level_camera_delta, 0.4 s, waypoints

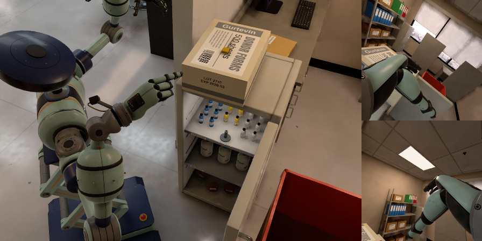R -41 580 654, 63 40 67, 56 -83 -4, 72, tips 15 -12 123, 15 106 124, 6 44 74, -10 40 67. L -125 619 1153, 23 38 -89, -97 1 -25, 96, tips 15 12 123, 21 -106 124, 4 -106 125, -13 -107 122. Camera 2038, -1 74 68, 100 1 0

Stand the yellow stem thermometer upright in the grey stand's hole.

R559570630510481525499t500500500i500500500m500500500r500500500 L500499500500500500500
